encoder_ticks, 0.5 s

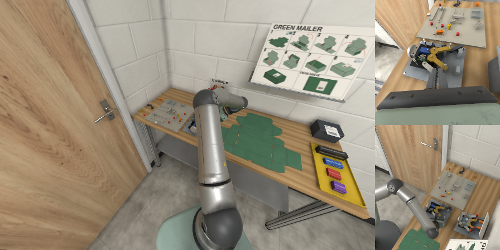R joints 10 55 -52 87 80 96 40, 557 -251 59, 37 63 -68, 86 -50 0, 5. Torso joints 480. Base. Head -21 44. Camera 9 121 627, 67 -26 -69, -36 -93 0
2160,2673,1458,3043,2953,3146,2505,5,480,0,0,2048,1810,2548

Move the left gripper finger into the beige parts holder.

2157,2673,1456,3044,2951,3141,2505,20,480,0,0,2048,1812,2547
